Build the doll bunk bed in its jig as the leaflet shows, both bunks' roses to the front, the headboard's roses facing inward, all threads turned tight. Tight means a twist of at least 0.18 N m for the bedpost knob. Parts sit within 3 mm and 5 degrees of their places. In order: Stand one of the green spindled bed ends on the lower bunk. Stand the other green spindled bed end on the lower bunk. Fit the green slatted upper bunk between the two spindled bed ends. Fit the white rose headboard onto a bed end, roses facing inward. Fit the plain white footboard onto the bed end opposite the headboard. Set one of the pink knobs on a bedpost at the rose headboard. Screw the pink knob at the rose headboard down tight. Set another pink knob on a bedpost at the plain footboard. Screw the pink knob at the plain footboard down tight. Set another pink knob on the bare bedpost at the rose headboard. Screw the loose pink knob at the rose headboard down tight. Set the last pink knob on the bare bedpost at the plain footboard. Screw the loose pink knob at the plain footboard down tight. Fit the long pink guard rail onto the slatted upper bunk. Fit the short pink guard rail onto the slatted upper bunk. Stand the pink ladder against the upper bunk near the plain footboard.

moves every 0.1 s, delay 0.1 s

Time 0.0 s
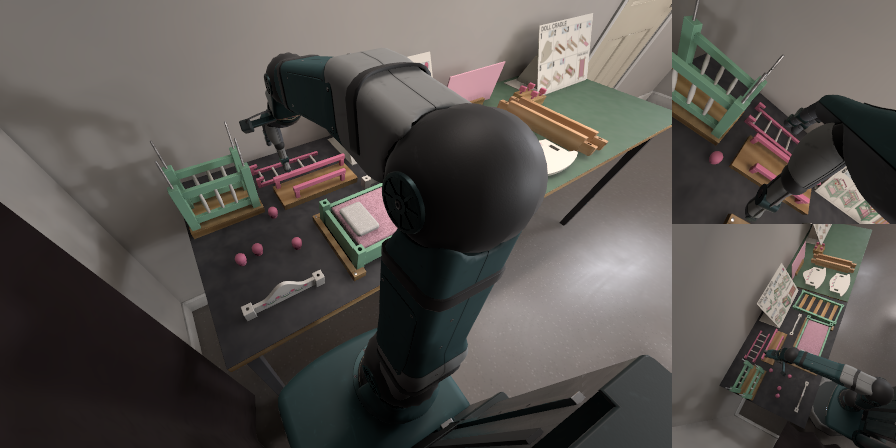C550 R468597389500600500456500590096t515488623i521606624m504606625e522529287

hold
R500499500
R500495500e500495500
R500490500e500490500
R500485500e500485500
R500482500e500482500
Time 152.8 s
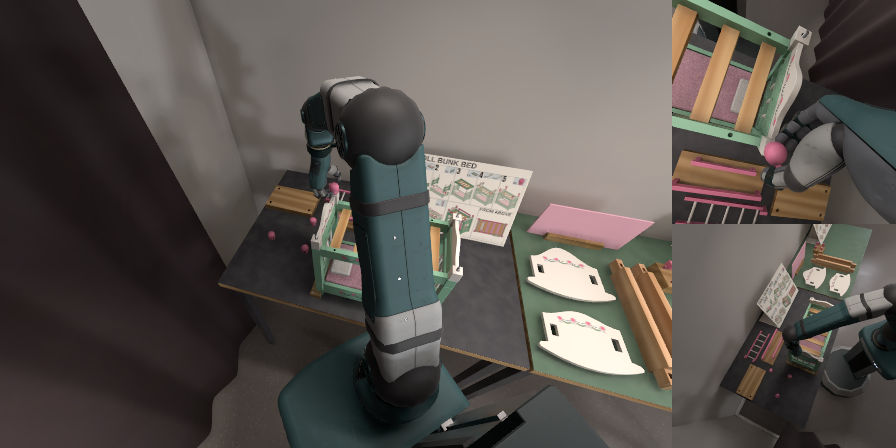C550 R500636404534580550455560434034t515522625i521572626m504571626e515541321

R505500499500451500500
R503500500500473500500
Ri501497499
Ri501497499
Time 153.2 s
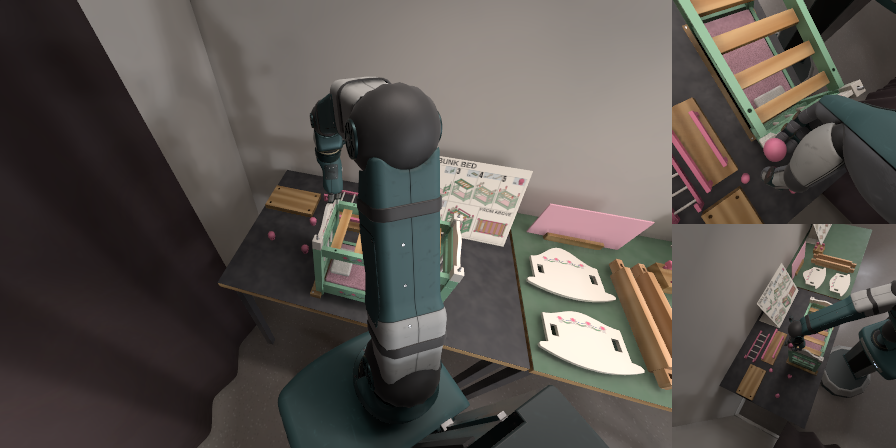C550 R501636404496580560505560420034t515522625i521573626m504569626e517539317

Ri500496499m501502500
R502500500500501500500t500505500i500499500m500495500
R504501499500502500500t500506500m500495500
R505502499500504500500t500506500m500495500
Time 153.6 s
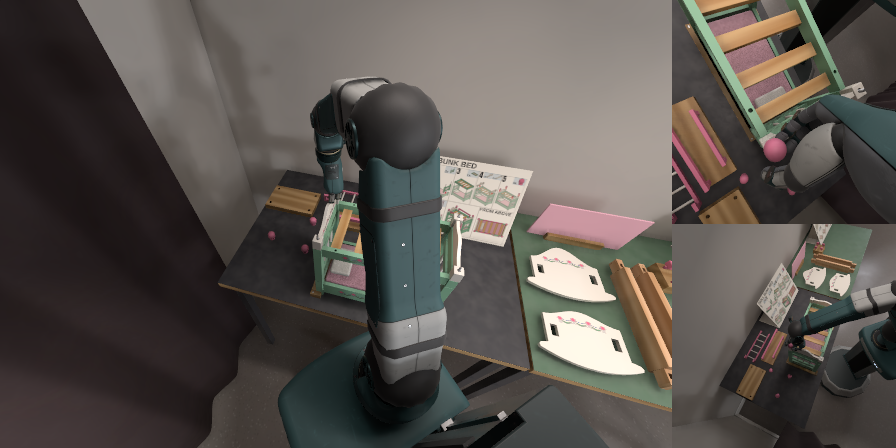C550 R501636404496580560505560420032t516523625i521572625m504568625e517539317

R503502499500505500500t500505500m500500499
R500502500500509500500t499505500
R498502501500518500500t500503499i500498500m500498499
R497502501500530500500t501511497i499493499m500494499
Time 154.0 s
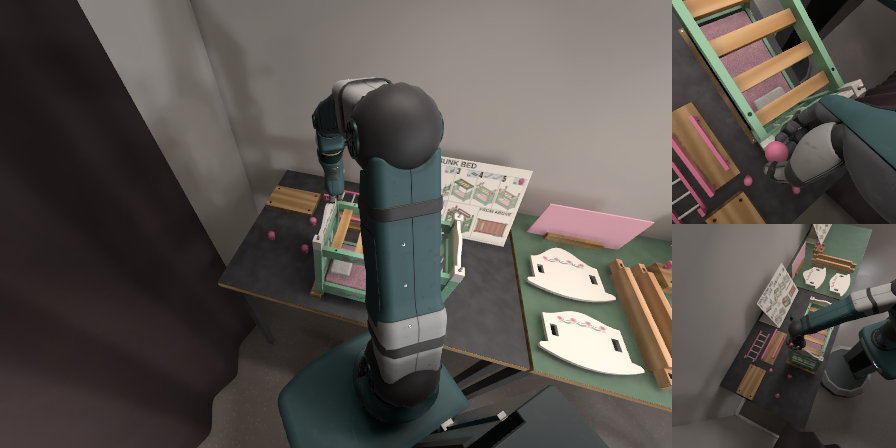C550 R502637404501580560499560420025t515529625i521571625m504566625e517539317

R495502501500543500500t503519494i499487497m500491498
R495501502500553500500t503522492i499487496m501492497
R495501503500556500500t504524491i499487496m501492497
R496501504500556500500
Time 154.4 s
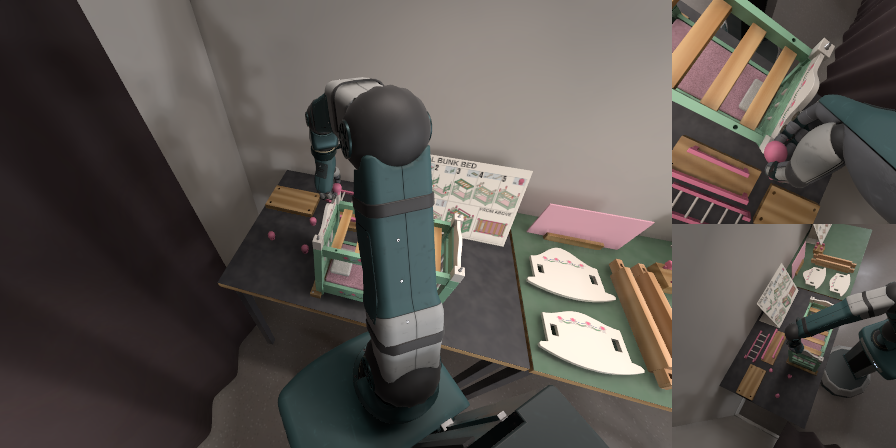C550 R502637404534580550456560433021t514530624i521568625m504562625e515541321

R496501505501557500500t505524492m500493498
R498501505501557500500
R499500505501557500500
R501501505500556500500
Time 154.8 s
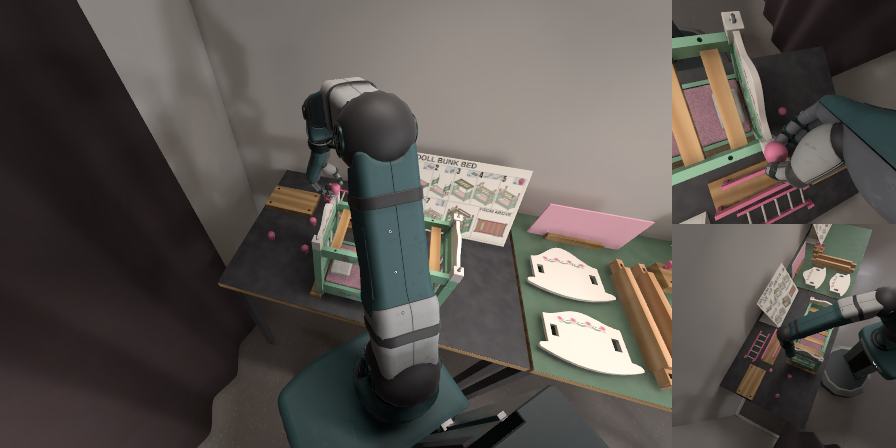C550 R501637404559580510421560486020t514530624i521568625m504562625e514545327

R503501505500556500500
R504501505500557500500
R505501504501557500500
R506501503501557500500
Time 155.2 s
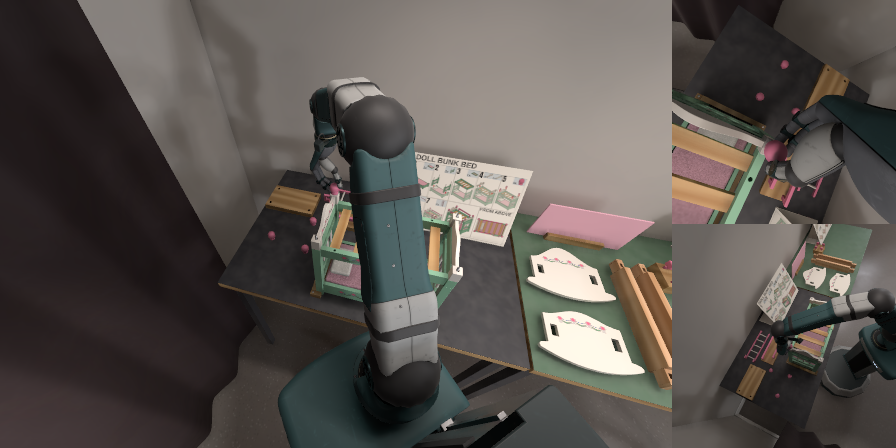C550 R501637405548580464436561548020t515531624i521568625m504562625e515548331

R506501503500557500500
R506501503500556500500
R507501502500556500500
R507501500500556500500
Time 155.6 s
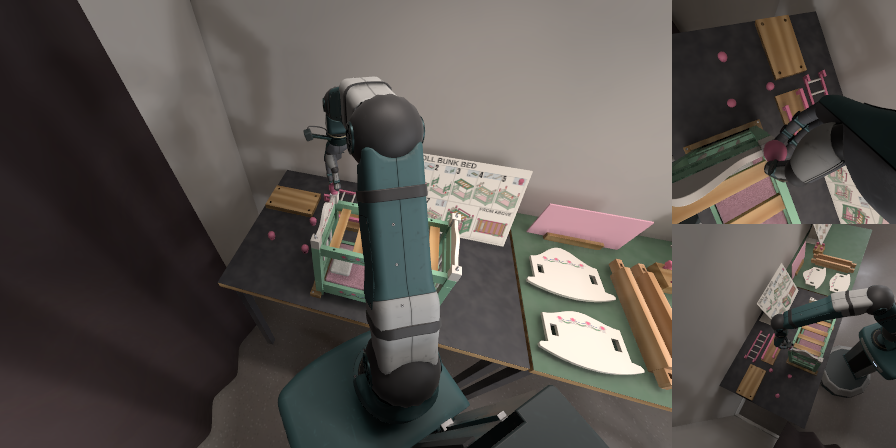C550 R502637405507580440491560579019t515531624i521568625m504561625e518548332

R507501499500557500500
R506501498500557500500
R505501497500557500500
R504501496500557500500
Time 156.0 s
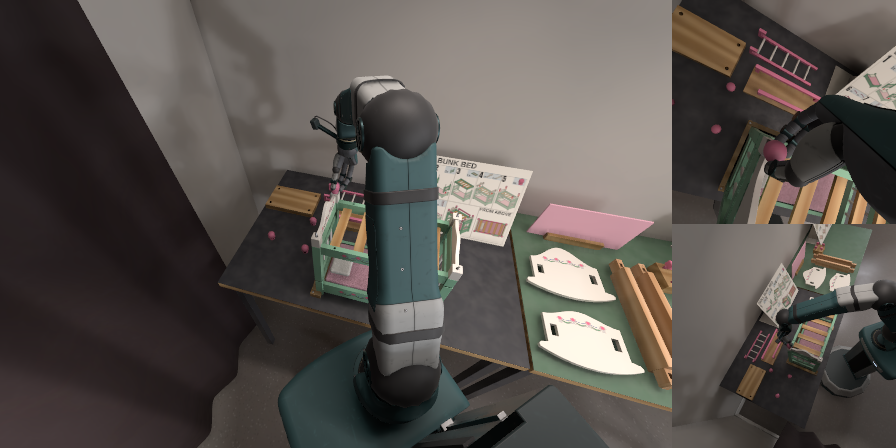C550 R503637405461580454552560561019t515531624i521568625m504561625e521544327

R504501495499556500500
R503501496499546500500
R501501498500525500500
hold
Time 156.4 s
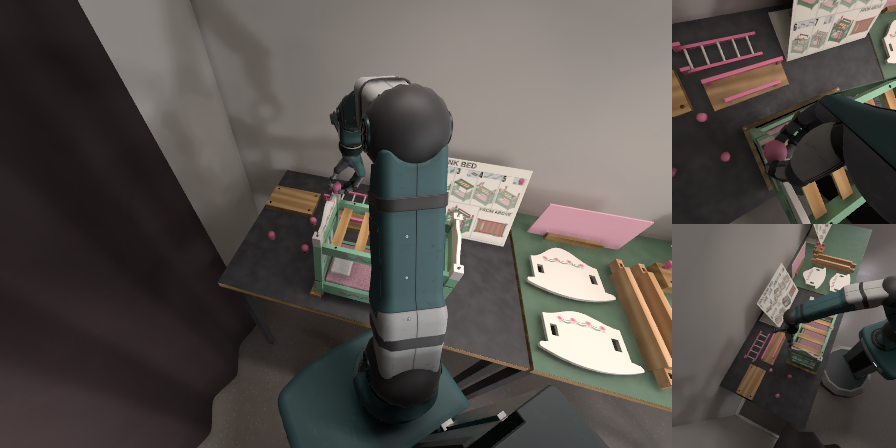C550 R503637405440580494579560509019t515531624i521568625m504561625e521541322

hold
R501501501499500500500t503519494i500490498m501496499
Rt501507498i500496499m500499499
Rt500499500i500501500m500501500
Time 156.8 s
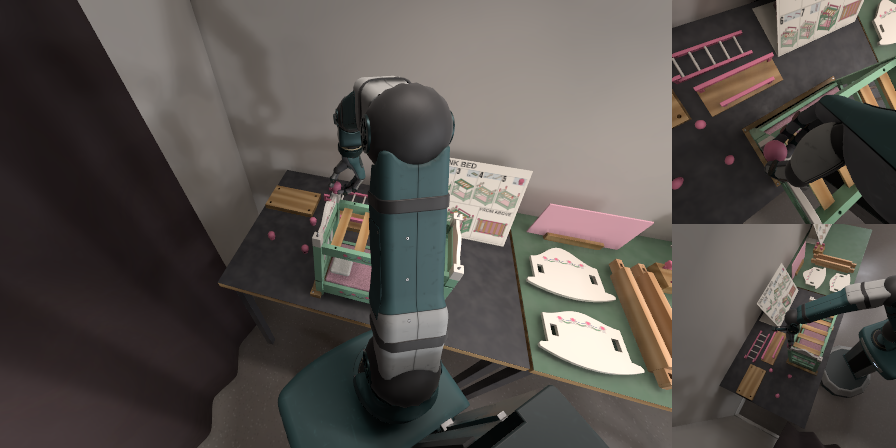C550 R503637404440580498580560503019t515531624i521568625m504561625e521540321

Rt500497500i500503500m500503500
Rt500496500i500505500m500505500
Rt501490500i500510501m500513500
Rt501491499i500511500m500513499
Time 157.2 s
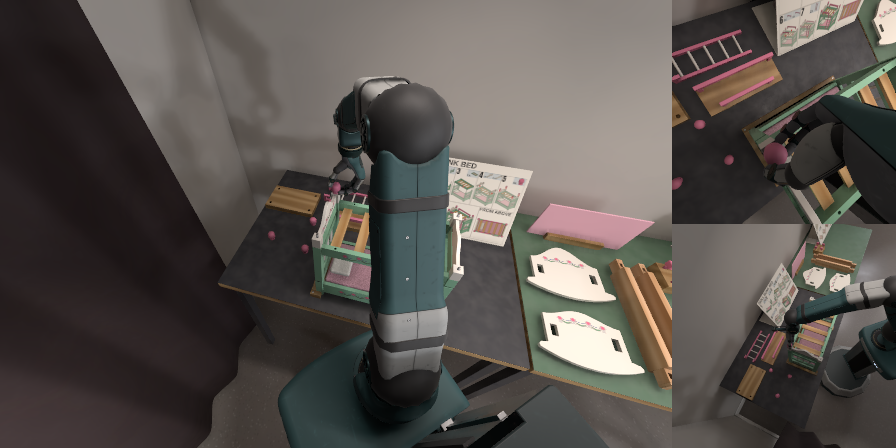C550 R503637404440580498580560503027t514525625i521570625m504565625e521541321

Rt501493499i500503500m501507500
Rt500498499i500496500
Rt500501500m500499500
Rt500502500m500499500
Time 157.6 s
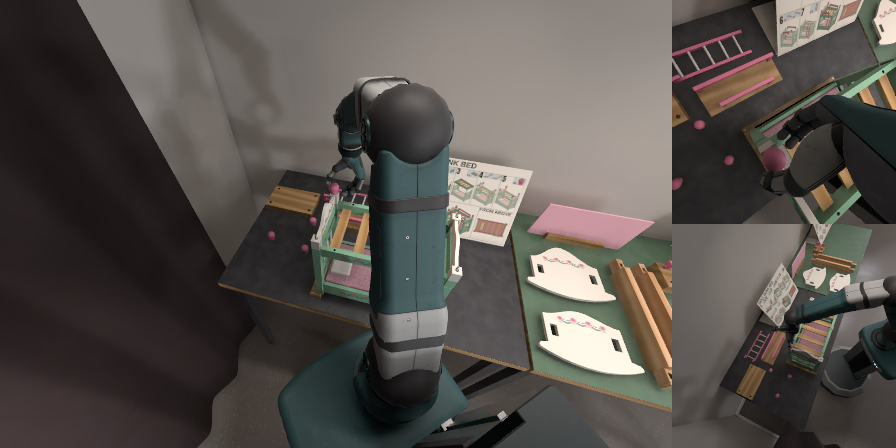C550 R503637405440580497580560503045t515517624i521577625m504576625e521541321

hold
hold
hold
R500499500500497500500t500504500i500497500m500496500
R500498500500493500500
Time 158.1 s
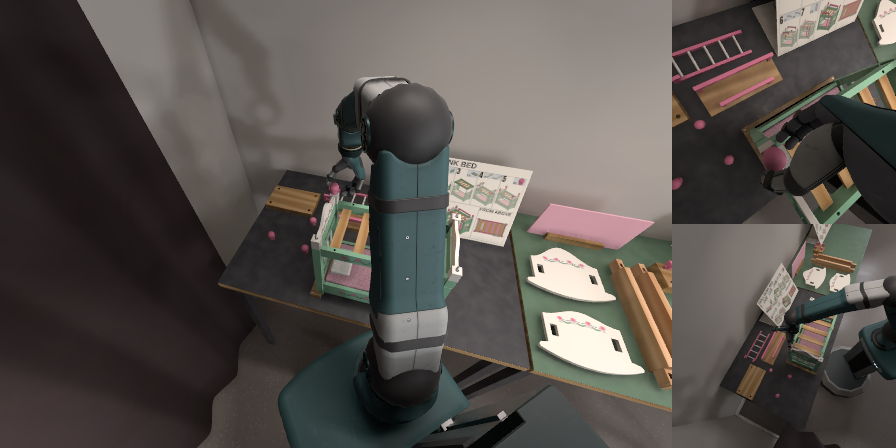C550 R503637404440580497580560503041t515519624i521574625m504574625e521541321

R500497502500482500500
R499497503500471500500t500504500i500496500
R498499505500458500500t500501500i500499500
R497500505500449500500t500507499i500495499m500497500
